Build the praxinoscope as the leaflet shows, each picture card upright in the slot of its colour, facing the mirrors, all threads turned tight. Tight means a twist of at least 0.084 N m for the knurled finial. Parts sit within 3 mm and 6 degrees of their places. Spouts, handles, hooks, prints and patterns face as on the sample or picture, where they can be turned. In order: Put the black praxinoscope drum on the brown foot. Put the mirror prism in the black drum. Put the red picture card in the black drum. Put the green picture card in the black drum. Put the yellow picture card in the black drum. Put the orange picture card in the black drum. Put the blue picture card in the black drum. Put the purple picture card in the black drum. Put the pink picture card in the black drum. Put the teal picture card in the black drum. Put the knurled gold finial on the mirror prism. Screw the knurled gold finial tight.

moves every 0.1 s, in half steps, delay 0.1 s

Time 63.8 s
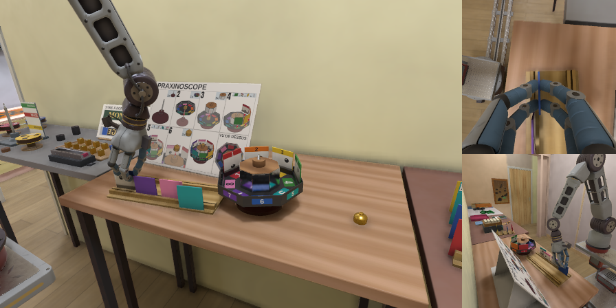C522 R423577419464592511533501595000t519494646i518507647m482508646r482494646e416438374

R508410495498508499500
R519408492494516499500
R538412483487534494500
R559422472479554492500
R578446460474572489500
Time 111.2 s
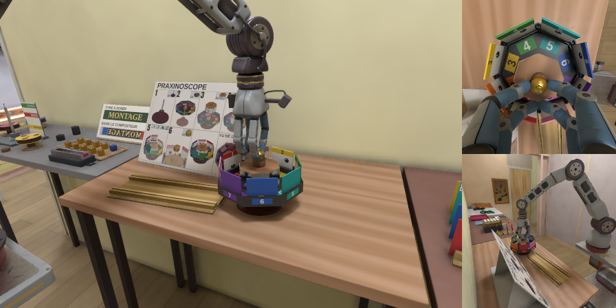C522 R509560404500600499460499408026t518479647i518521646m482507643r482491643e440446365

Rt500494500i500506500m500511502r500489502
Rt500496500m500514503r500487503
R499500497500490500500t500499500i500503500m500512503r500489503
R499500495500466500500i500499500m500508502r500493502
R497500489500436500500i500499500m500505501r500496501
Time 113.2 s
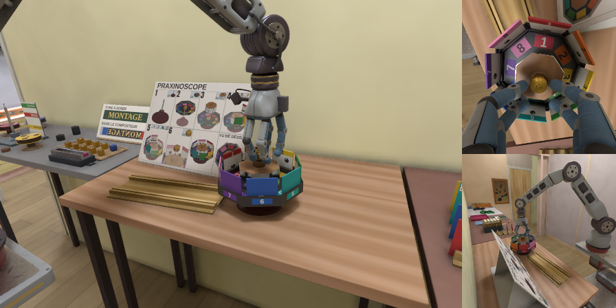C522 R517560399500600499550500587034t518475647i518525647m482525647r482475647e444448363

R500500519500378500500
R496500519500380500500
R492502516499380502500
R489498514500378500500
R486500512500378500500
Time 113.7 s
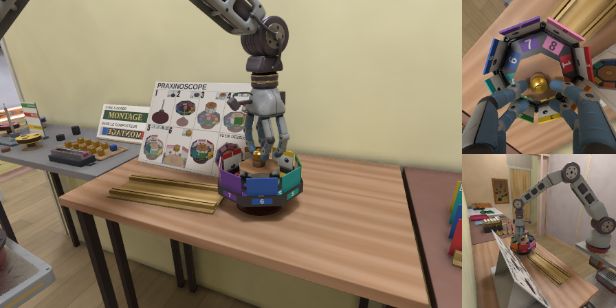C522 R516560404500600499438500578034t518475647i518525647m482525647r482475647e445450366

R483500509498378499500
R484502507498390499500t500504500i500497500m500497500r500503500
R486498503500412500500t500506500i500495500m500495500r500505500
R491500499500442500500t500506500m500495500r500505500
R496500500500472500500t500505500i500495500m500495500r500505500
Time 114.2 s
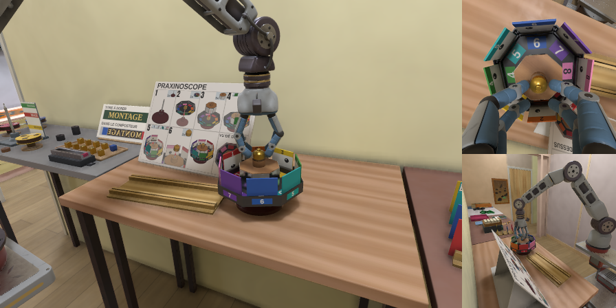C522 R513560406500600500400500496027t518479647i518522647m482521647r482478647e442448366

Rt500501499i500495500m500496500r500504500
Rt500506498i500494498m500494498r500506498
Rt500512495i500486495m500488495r500512495
R502500501500510500500t500517493i500481492m500483492r500517492
R504500500500534500500t500516494r500513494
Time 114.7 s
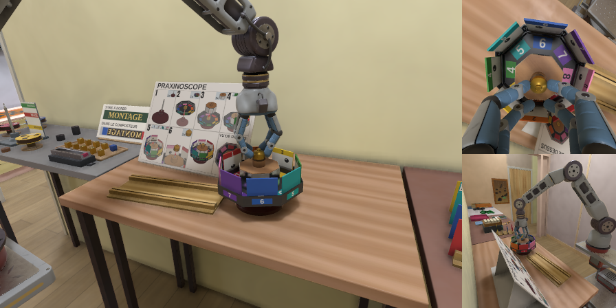C522 R512560406500600500401500489023t518480647i518520647m482513645r482487645e442448366

R510500499500564500500t500516494i500480492m500492497r500508497
R514500497500594500500t500515495i500483494m500495499r500504499
R516500493500612500500t500513496i500484495m500497500r500502500
R515498490500620500500t500511496i500487495m500499500r500500501
R513500487500622500500i500486495r500501500
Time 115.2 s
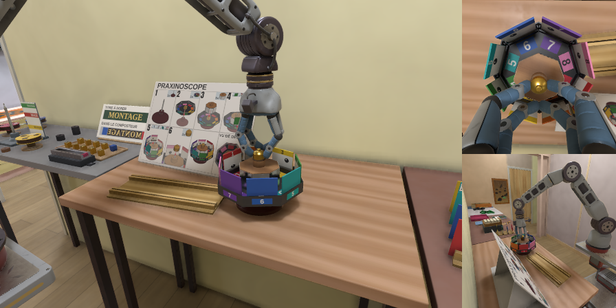C522 R515560406500600499413501550022t518482647i518519646m482506642r482493642e444449366

R509500485501622498500
R506500483501622498500t500511496i500487495m500499499r500501499
R502500480503622499500t500510497i500488496m500501500r500500499
R500500481502622501500t500509497r500499500
R494500482500622500500
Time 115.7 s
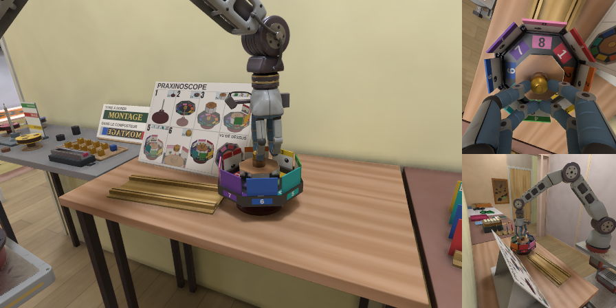C522 R517560401500600500515500599022t518482647i518520646m482507643r482492642e445449364

R490500485500622500500t500509497
R488500486501622498500t500510497i500487496m500499500r500501500
R486500489501622498500
R484500492500622500500
R483500497502622501500t500509497i500488496m500501500r500499500
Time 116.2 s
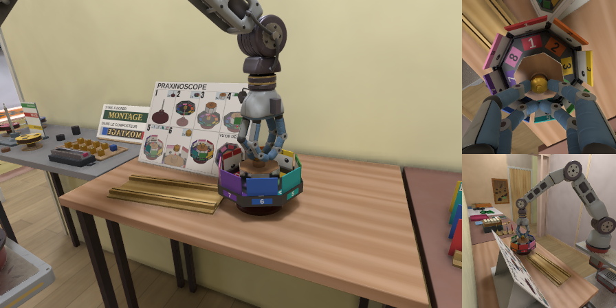C522 R515560398500600499590500543022t518482647i518520646m482507643r482492643e443447362

R483500501501622498500t500508498i500489497m500502501r500498501
R482500506501622498500t500507497i500491497m500503501r500497501
R483500509500622500500
R487500511502622501500t500507498i500492498m500503501r500497501
R489500514500622500500t500508497i500490497m500499500r500501500
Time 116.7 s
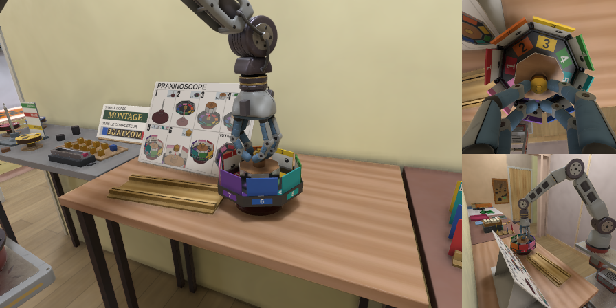C522 R510560398500600499580499440023t518481647i518520647m482510644r482490644e440445362

R492500516500622500500t500512496i500485495m500494498r500506498
R496502519500624500500
R500500516501612498500t500507498i500491497m500498499r500502499
R502500513501588498500t500501500i500499500m500503501r500497501
R502500508500558500500t500499500i500501500m500504501r500496501
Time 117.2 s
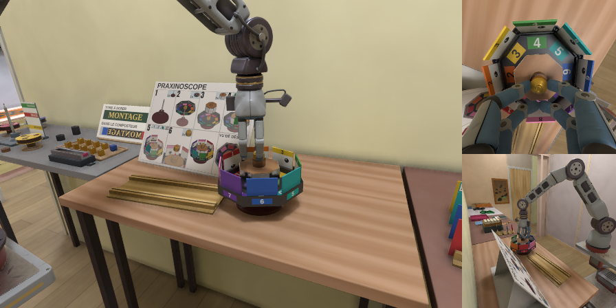C522 R508560402500600499485499401022t518481647i518520647m482507643r482493643e440445364

R501500503500528500500t500499500i500501500m500504501r500496501
Rt500499500i500501500m500504501r500496501
R500500500t500499500i500502500
Rt500496500i500505500m500505501r500495501
Rt500495499i500505500m500510501r500491501
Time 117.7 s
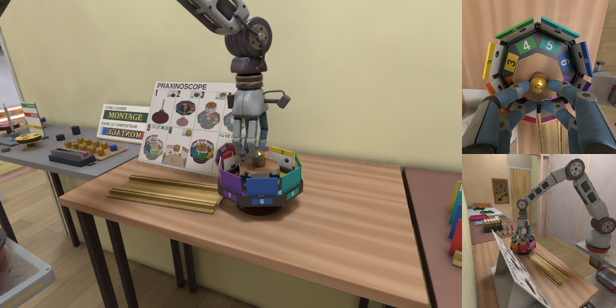C522 R509560403500600499460499408028t518478648i518522647m482512644r482487644e440446365

R500500500500498500500t500497499i500503500m500511502r500490502
R499500497500478500500i500501500r500492502
R497500493500454500500i500499500m500505501
R498500487500420500500
R500500484499394502500r500498500
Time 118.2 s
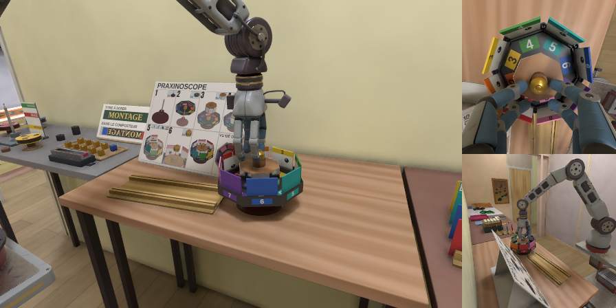C522 R508560403500600499475499403035t518475647i518526647m482523646r482477646e440445364

R502500480499382502500r500499500
R506500483500380500500
R510500483500378500500
R514500488498378499500
R515500490498378499500
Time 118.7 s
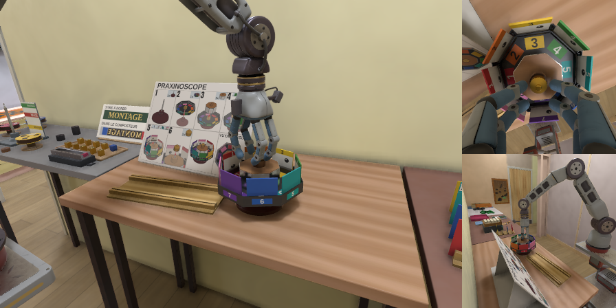C522 R510560398500600500577500436034t518475647i518525647m482524646r482475647e440445362

R518500494499378502500
R518500497499378502500
R520500502500378500500
R517500506500378500500
R517500510498378499500
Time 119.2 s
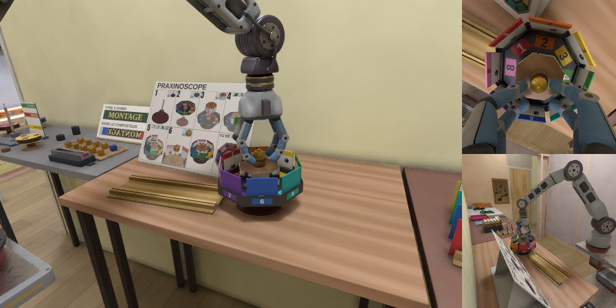C522 R514560397500600500596500528034t518475647i518525647m482524646r482475647e443447362

R513500513498378499500
R509500517500378500500
R506502518499378502500
R503500518497378501500
R500500519498378499500
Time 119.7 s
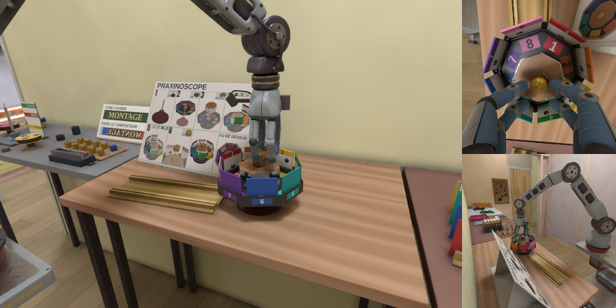C522 R517560401500600500519500598034t518475647i518525647m482524646r482475647e445449364

R494498517500378500500
R490500517500378500500
R487500513500380500500
R485500510499380502500
R484500507499380502500t501501500i500498500m500499500r500501500
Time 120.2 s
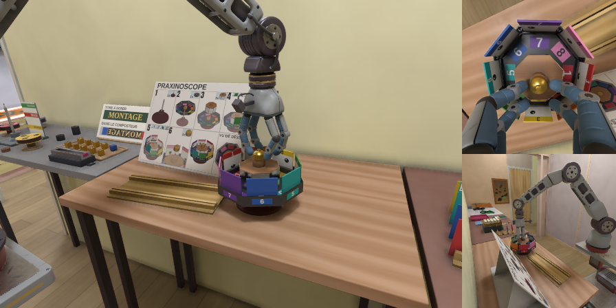C522 R515560405500600500416500554034t518475647i518525647m482524646r482475647e444449366

R485500505500400500500t501505500i500495500m500496500r500505500
R487500502500426500500t500505500i500495500
R493500500500458500500t500505500i500495500m500496500r500505500
Rt500505500i500495500m500496500r500505500
Rt500502499i500497499m500498499r500502499
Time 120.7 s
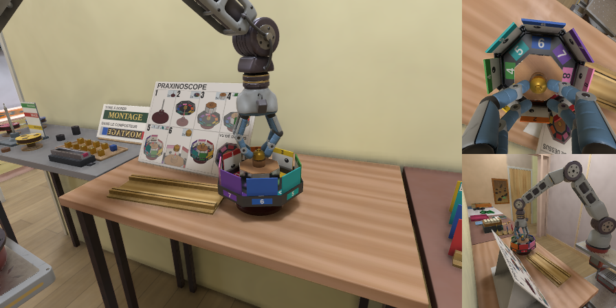C522 R512560406500600500401500489025t519479647i518520647m482520646r482481647e442448366

R500500500500500500500t500506497i500490496m500492497r500508497
Rt500512495i500482493m500485494r500515494
R500500500500502500500t500514495i500480492m500484494r500516493
R504500500500522500500t500514495i500480492m500488496r500512495
R509498501500548500500t500515495i500480492
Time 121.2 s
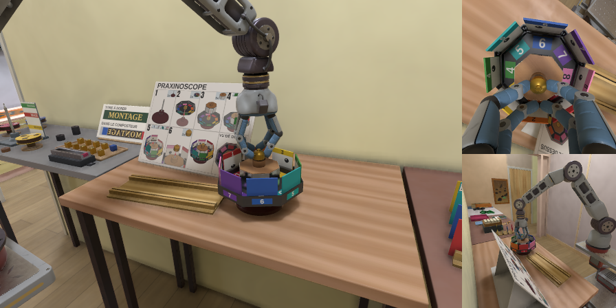C522 R512561406500600500400500491021t519481646i518518646m482507641r482494641e443448366

R513498498500580500500t500514495
R516498496500606500500
R517498491500618500500
R514498488500620500500
R511498486501622498500
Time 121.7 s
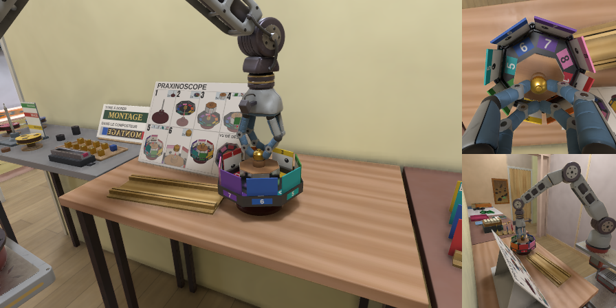C522 R516561405500600500426500567021t519481646i518518646m482506642r482494642e445450366

R508500484500622500500
R504498481500622500500
R501498479500622500500
R497498482500622500500
R494498482500622500500
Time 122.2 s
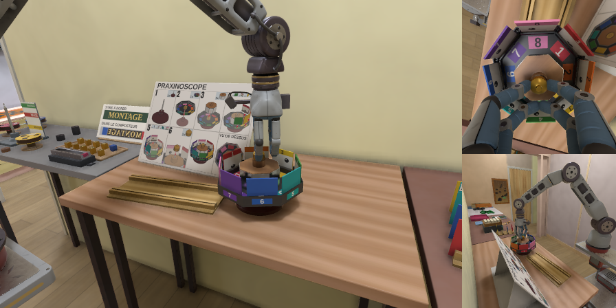C522 R517561401500600499515501599021t519482646i518518647m482506642r482494642e445449364

R489500484501622498500
R485500486501622498500t500513495m500495498r500506498
R483498490502622501500
R483500494502622501500
R482500499500622500500t500512496i500481492m500496498r500505498
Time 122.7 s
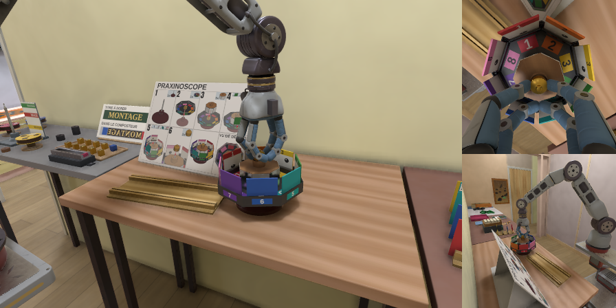C522 R514561397500600499598500521021t519482646i518518647m482506642r482494642e442446362

R482498503500620500500t499511496i500482493r500504498
R482500506501620498500m500497498
R485500510501622498500m500497499r500503499
R486498512502622501500t500511496i501483494
R489500514502622501500i500482493
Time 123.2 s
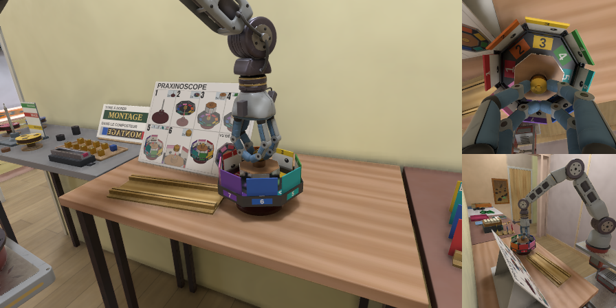C522 R510561399500600499564499424021t518481646i518518647m482507642r482494642e440445363

R492500516500622500500i500483493
R496500519500620500500t500509497i500486495m500498499r500503499
R500500516500600500500t500503499i500495499m500499500r500501500
R502498513500574500500t500499500i500501500m500501500r500499500
R500500507500542500500
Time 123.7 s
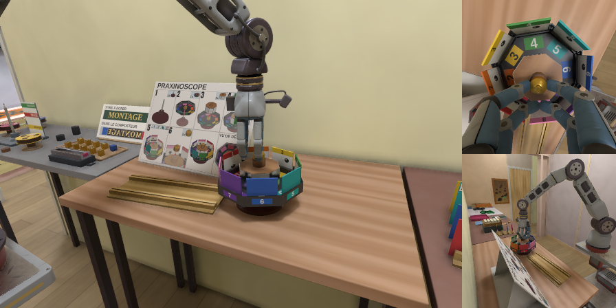C522 R509561403500600499478499402022t518481647i518518647m482507643r482494643e440446364

R501500503501518498500m500501500r500499500
Rt500499500i500500499m500501500r500499500
Rt500497500i500502500m500503500r500497500
Rt500494500i500506500m500510502r500490502
Rm500512503r500486503
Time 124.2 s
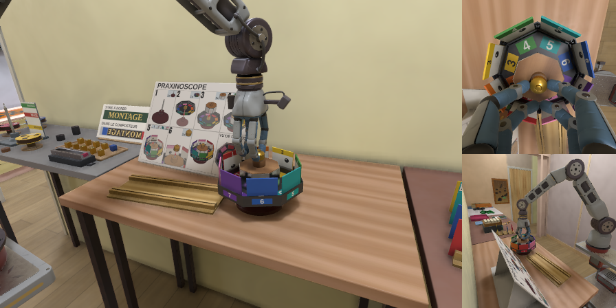C522 R509561404500600500459500409027t518478647i518521647m482509643r482492643e440446365

R498500499500488500500t500498500i500503500m500511503r500488503
R499500495500466500500t500501500m500508502r500492502
R499500490499436502500r500495501
R499500486499406502500
R501500482500386500500m500502500
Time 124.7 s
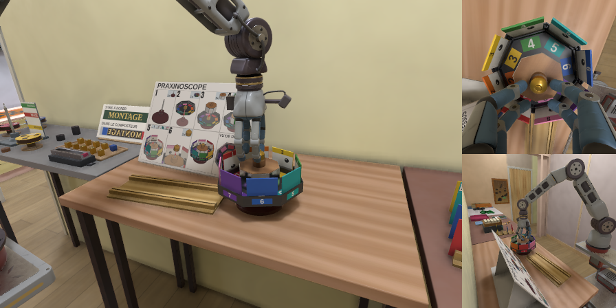C522 R508561402500600499491499400035t518475647i518525647m482523646r482477646e440445364

R504500481500380500500
R508500484498378499500
R511500486498378499500
R514500488500378500500
R519500492499378502500
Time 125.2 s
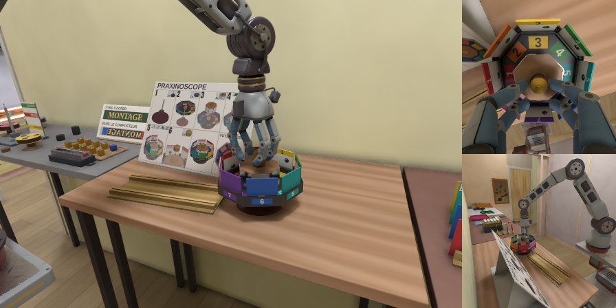C522 R510560398500600499577499436035t518475647i518525647m482525646r482476646e440445362

R518500497497378501500
R519500500498378499500
R519500504500378500500
R516500508499378502500
R514500511499378502500
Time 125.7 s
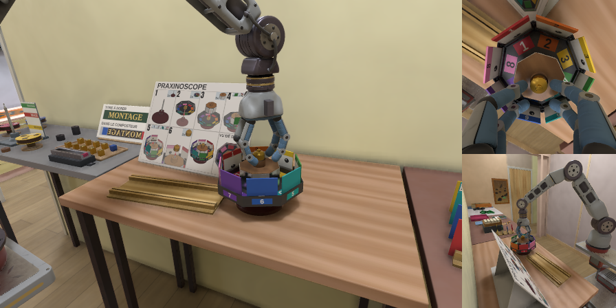C522 R515561398500600499588500548035t518475647i518525647m482525646r482476646e444448363

R511500513500378500500
R509500517500378500500
R505500519500378500500
R502502520500380500500
R497500517498380499500
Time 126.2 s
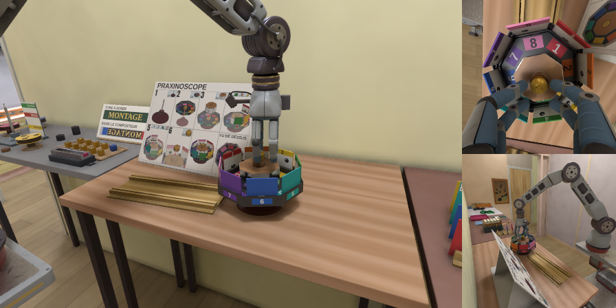C522 R517561401500600500508500600035t518475647i518525647m482525646r482476646e445449364

R492500516498378499500
R488498516500378500500
R486500512499378502500
R483500509499378502500
R484500507500388500500t500503500i500496500m500497500r500503500
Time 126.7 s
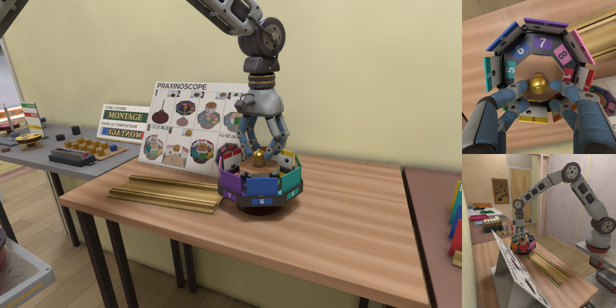C522 R515561406500600499410500544035t518475647i518525647m482525646r482476646e444449367

R486500503500412500500t500505500i500494500m500496500r500505500
R491500499500442500500t500505500i500494500m500496500
R496502500500472500500t500505500i500494500m500496500r500505500
R500500500t500500499i500499499m500496500r500504500
Rt500502499i500498499m500499500r500501500
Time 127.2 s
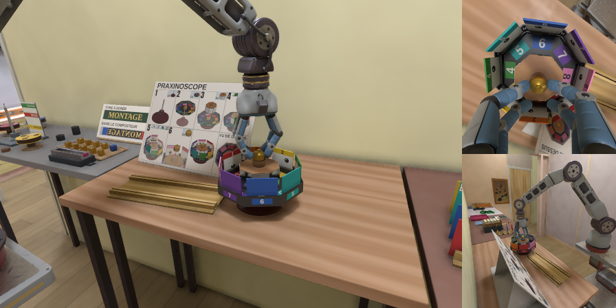C522 R512561406500600500401500489025t518479647i518520647m482520646r482481646e442448366

Rt500507498i500490497m500494498r500506498
R502500501500512500500t500512496i500483494m500487495r500513495
R504500500500534500500t500515495i500477491m500483493r500518492
R510500499500564500500
R514500497500594500500t500515494r500507497
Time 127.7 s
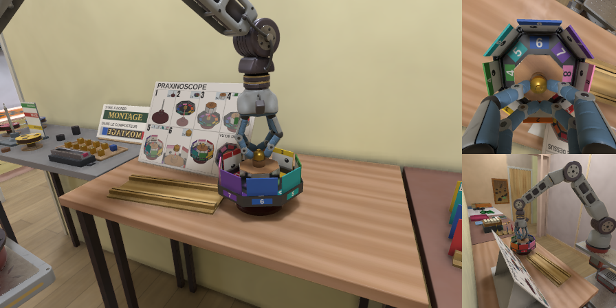C522 R513561406500600500401500512022t518481646i518519647m482507642r482495641e443449367

R516500493500612500500m500494498
R516500489501620498500
R513498487501622498500
R510500483500622500500
R507500481500622500500
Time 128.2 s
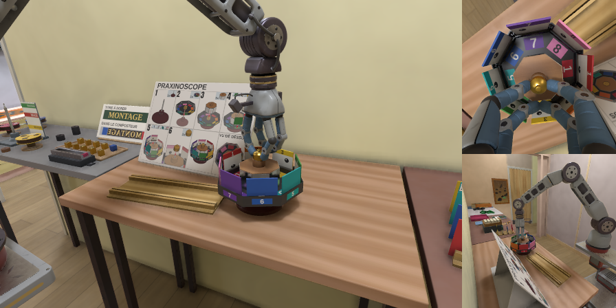C522 R517561403500600499461501592022t518481646i518519647m482507642r482495642e445450365

R502500480500622500500
R497498482501620498500
R494498482501620498500
R491500483500622500500
R488500486502622501500
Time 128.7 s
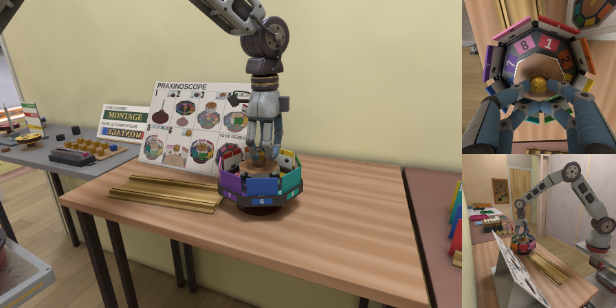C522 R517561399501600499555500584022t518481646i518519647m482507642r482495642e444449364

R484500488502622501500
R482500491500622500500
R481500496500622500500
R481500500501620498500
R481500505501620498500
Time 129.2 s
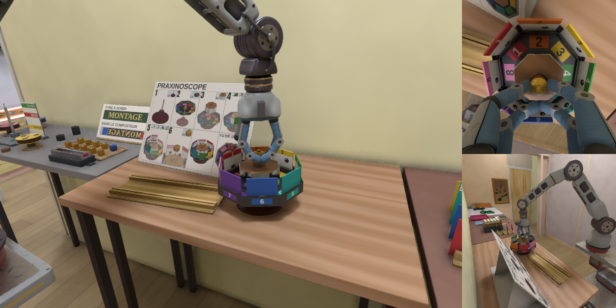C522 R512561397500600499598500479022t518481646i518519647m482507642r482495642e441446362

R483500509502622501500
R487500511502612501500
R491500511500588500500
R495498509500558500500t500512496i500481493m500497499r500503499
R498498503500528500500t500514495i500479492m500495498r500505498
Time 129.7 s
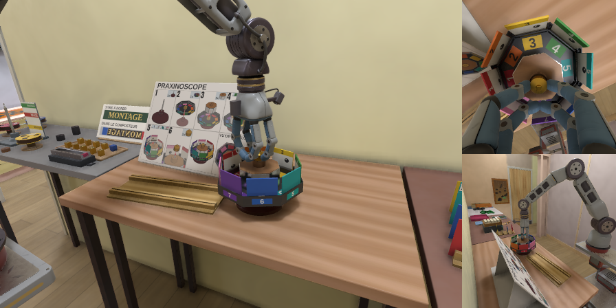C522 R509561400500600499548499412022t518481646i518519647m482507642r482495642e440445363

Rt500509497i500485494m500501500r500500501
R500500500t500507498i500489497m500504502r500496502
hold
R500500500500502500500t500511497i500484495m500498500r500502499
R500504500500506500500t500516494i500476490m500489495r500510495
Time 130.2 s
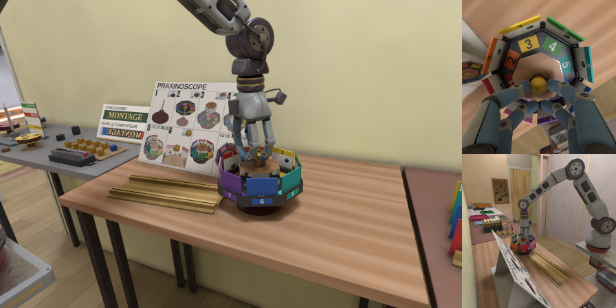C522 R509561400500600499545499411022t518481647i518519647m482510644r482492643e440445363

R499508502500510500500t501517493i500475489m500488494r500511494
R499510502500514500500t501520492i500472488m500487494r500512494
R498510503500518500500t501522491i500468485m500484492r500516492
R498508503500520500500t500525489i500464481m500480489r500520489
R499508502500520500500t500528486i500460477m500477485r500523485
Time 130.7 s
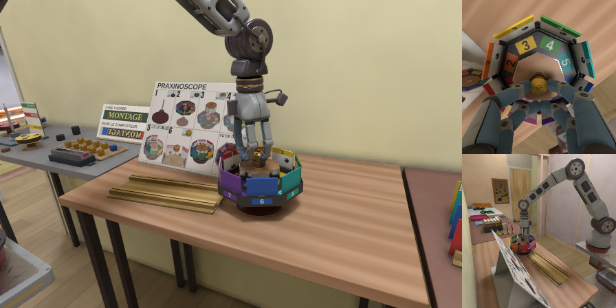C522 R509561400501600500533499405020t518482646i518518647m482506642r482496642e440445363

R499508502499520502500t500530484i500456473m500473482r500526482
R499508502499520502500t500533482i500453470m500470479r500529479
R499508502499520502500
R499508502500520500500t501533482
R499508502499520502500
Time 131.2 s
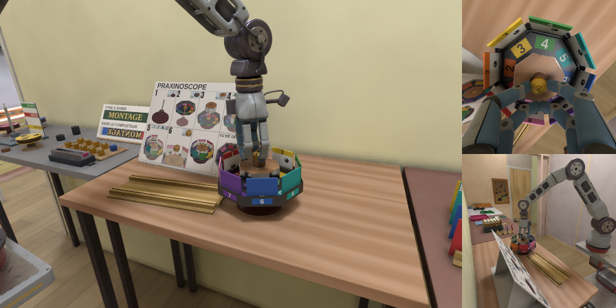C522 R509561401501600499518499402019t518483646i518518646m482506642r482496641e440445364

R499508502501516503500
hold
hold
R499508502499510502500
R499508502499518502500
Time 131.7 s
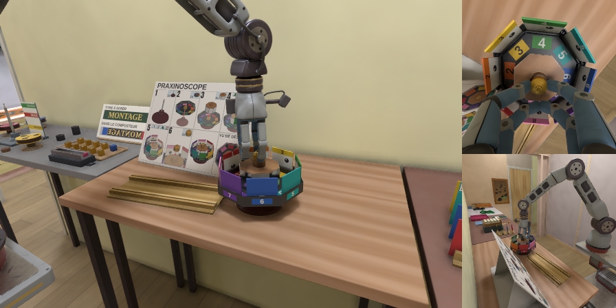C522 R508561401500600500508500400019t518483646i518518646m482506642r482496641e440445364

R499508502500520500500
R499508502500518500500
R499508502499512502500
hold
R500500500500498500500
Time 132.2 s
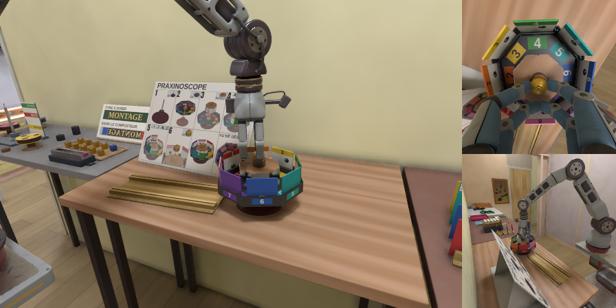C522 R508561402501600499495499400019t518483646i518518646m482506642r482496641e440445364

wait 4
Rt501518493i499474488m500484491r500516491
Rt500499500i500499500m500499500r500501500
Ri500500501m500501500r500499500
R500502500i500500499
Rt500500499i500500499m500500499r500500499
hold
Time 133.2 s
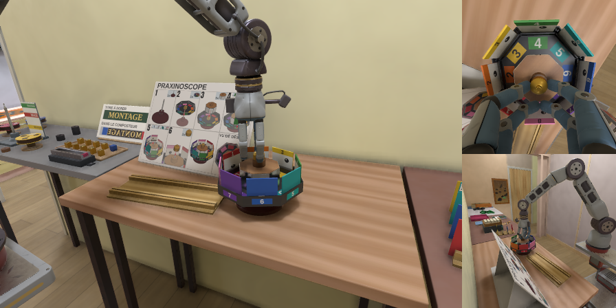C522 R508561402501600499497499400024t517480646i518520647m482508643r482494642e440445364

Rt500496500i500504500m500504500r500496500
Rt501491500i500507500m500513502r500486503
Rm500515503r500484504
Rt501497500i500503500m500512503r500486503
Rt500501500m500507502r500492502
Rr500495501
